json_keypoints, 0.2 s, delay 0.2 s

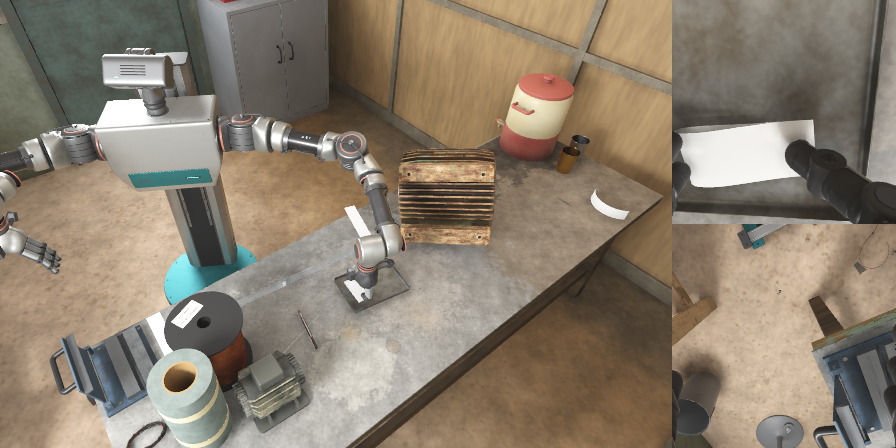R 500 -331 263, 0 0 -100, -16 99 0, 126, tips 0 -75 145, 23 74 147, 0 74 147, -23 74 147. L 511 599 22, -11 -2 -99, 97 21 -11, 65, tips 0 10 143, 23 -76 146, 0 -72 147, -23 -69 146. Base. Camera 1379 403 1198, -71 9 -70, 12 99 0
{"right": {"points": [499.5, -330.5, 383.1, 511.8, -402.7, 263.2, 488.3, -258.5, 263.0], "thumb": [0.0, -75.3, 145.1], "index": [23.0, 73.6, 146.7], "middle": [0.0, 73.6, 146.7], "ring": [-23.0, 73.6, 146.7]}, "left": {"points": [523.7, 601.3, 140.8, 551.8, 607.9, 16.9, 469.6, 589.9, 26.2], "thumb": [0.0, 10.0, 143.0], "index": [23.0, -76.2, 145.7], "middle": [0.0, -72.3, 146.7], "ring": [-23.0, -69.1, 146.5]}, "base": [0.0, 0.0, 0.000]}

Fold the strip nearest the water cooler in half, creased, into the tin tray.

{"right": {"points": [500.1, -330.0, 382.8, 512.4, -402.2, 262.9, 488.9, -258.0, 262.7]}, "left": {"points": [511.1, 599.3, 135.7, 553.0, 608.9, 15.2, 466.4, 590.0, 16.2], "thumb": [0.0, 13.7, 144.3], "index": [23.0, -75.6, 145.6], "middle": [0.0, -71.8, 146.8], "ring": [-23.0, -68.3, 146.6]}, "base": [0.0, -0.1, 0.000]}
